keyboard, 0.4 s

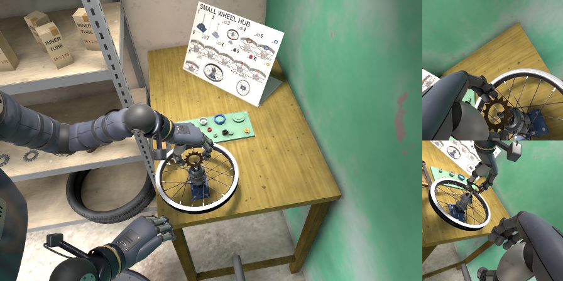R -179 696 284, 16 97 20, 57 -26 78, 45, tips 15 17 124, 21 77 125, 4 77 125, -12 77 122, -27 80 109. L -97 740 542, 1 100 0, -94 1 -33, 52, tips 15 -13 124, 24 -80 125, 7 -81 125, -10 -42 56, -22 -42 51. Base. Camera 897, -5 77 63, 100 6 0

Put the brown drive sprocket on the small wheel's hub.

L> f7 w2 x15
